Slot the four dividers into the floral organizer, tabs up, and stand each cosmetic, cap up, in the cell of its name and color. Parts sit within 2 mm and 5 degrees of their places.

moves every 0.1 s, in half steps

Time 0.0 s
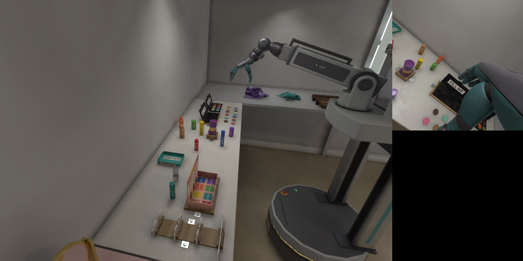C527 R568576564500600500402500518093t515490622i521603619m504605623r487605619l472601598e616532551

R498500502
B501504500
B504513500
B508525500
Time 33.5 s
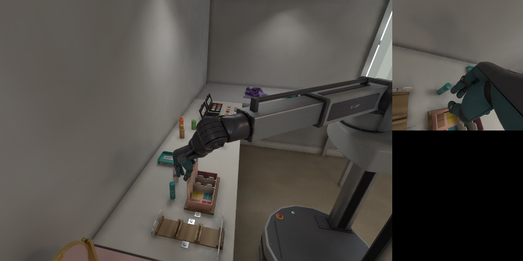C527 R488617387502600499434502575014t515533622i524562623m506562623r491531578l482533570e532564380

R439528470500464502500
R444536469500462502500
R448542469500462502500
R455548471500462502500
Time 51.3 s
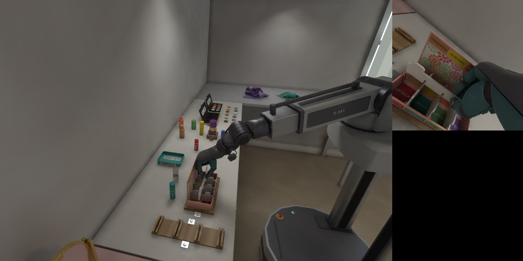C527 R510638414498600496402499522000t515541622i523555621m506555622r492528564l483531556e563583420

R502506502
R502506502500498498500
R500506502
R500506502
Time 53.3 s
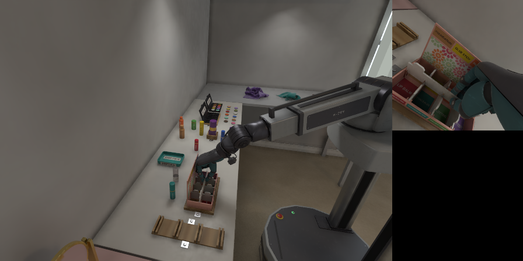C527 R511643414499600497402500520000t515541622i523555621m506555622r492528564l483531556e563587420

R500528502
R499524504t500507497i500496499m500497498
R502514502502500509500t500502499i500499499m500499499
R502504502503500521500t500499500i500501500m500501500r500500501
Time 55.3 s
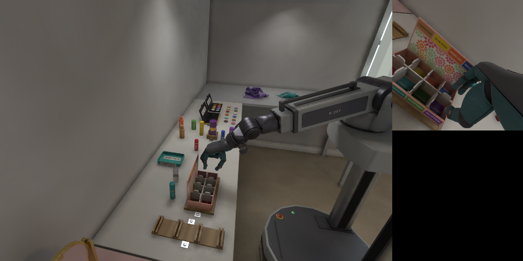C527 R519636429490599500402490515037t515523622i524575623m506573623r492531578l482532570e576583433

R528498609500496492500i500502500
R523494612502496492500
R517488613502496492500
R513480612501496494500
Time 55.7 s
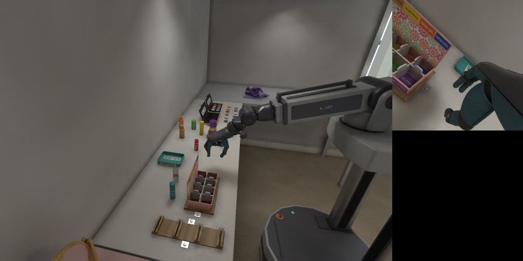C527 R524635452495600499401495511044t515519622i524578623m506577623r492531578l482532570e579581452

R513476612501498496500
R518474611503498497500
R520474607503498497500
R525474606
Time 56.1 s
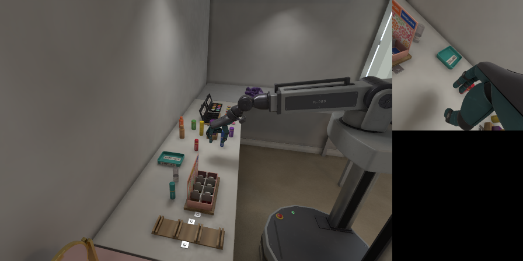C527 R528630475498600500400498509044t515519622i524578623m506577623r492531578l482532570e580576470

R529476607500500498500
R535480607
R540484604501500496500
R544488602
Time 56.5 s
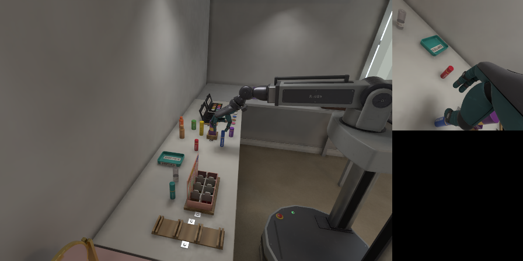C527 R535625497499600499400499509044t515519622i524578623m506577623r492531578l482532570e586572488

R549494601
R553500598
R556508595
R559520593
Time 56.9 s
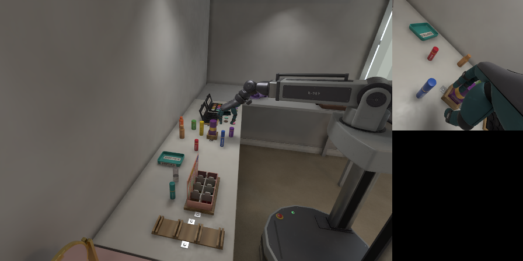C527 R545625517499600499400499509044t515519622i524578623m506577623r492531578l482532570e594571505

R556532585
R545544564500500498500
R529548542
R514534520
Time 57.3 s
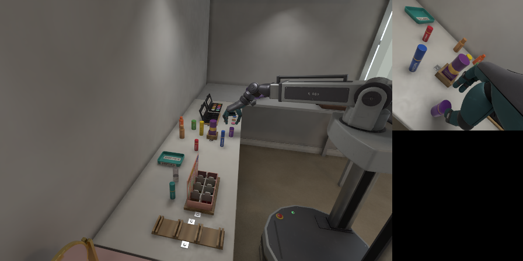C527 R555633531499600499400499509044t515519622i524578623m506577623r492531578l482532570e601578516

R503512507502500498500
hold
hold
hold
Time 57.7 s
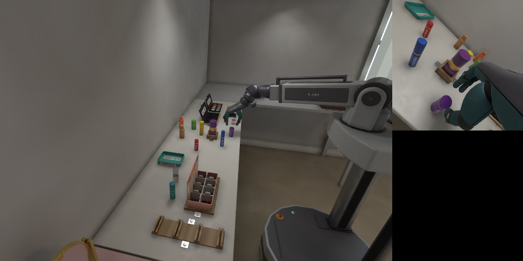C527 R556634532500600500400500509044t515519622i524578623m506577623r492531578l482532570e601579517

hold
R498502498
hold
hold
R498500500
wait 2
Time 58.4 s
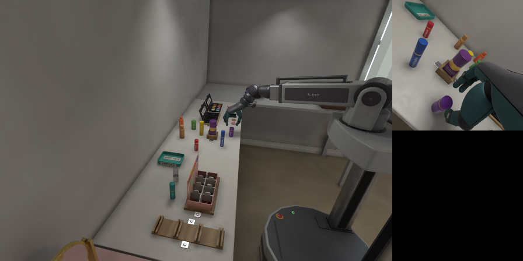C527 R556635532500600500400500509044t515519622i524578623m506577623r492531578l482532570e601579516

R500516498
R503532497
R503538497
R500534500
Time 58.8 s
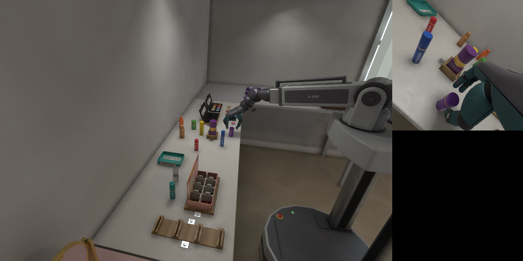C527 R556641531500600500400500509044t515519622i524578623m506577623r492531578l482532570e602583516

R498520500
R498508500
hold
Rt500503500i500495500m500497500
Rt500506500i500492500m500494500
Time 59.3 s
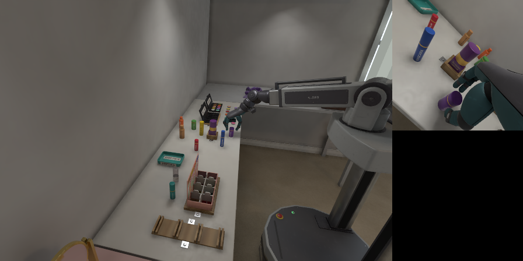C527 R556642531500600500400500509043t515519622i524577623m506577623r492531578l482532570e602586516

Ri500492500m500491500
Rt500505500i500492500m500494500
Rt500504500m500494500
Rt499504500
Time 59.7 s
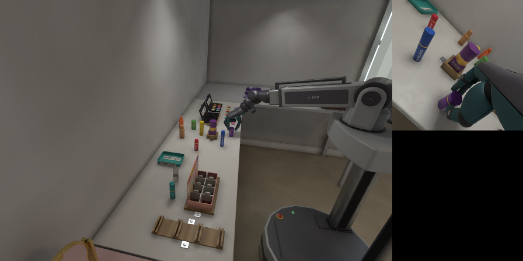C527 R556642531500600500400500509027t516525622i524567623m506568623r492531578l482532570e602586516

Rt499504500
Rt500503499i500498499m500498499r500500498l501500499
R500498502i500495499r500499497l501500498
R500490502t501503499i500494499m500497499r500499496l501500497
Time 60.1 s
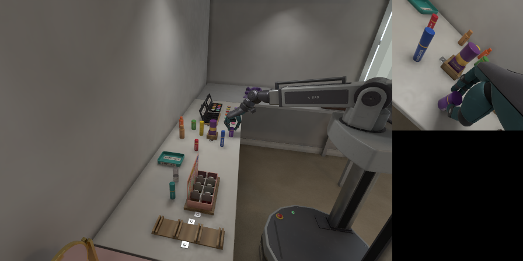C527 R556642531500600500400500509023t515527622i524565623m506566623r492531577l482532569e602585516

R498480500
R498474500i500497500r500499497
R498476500l501500499
R500486502
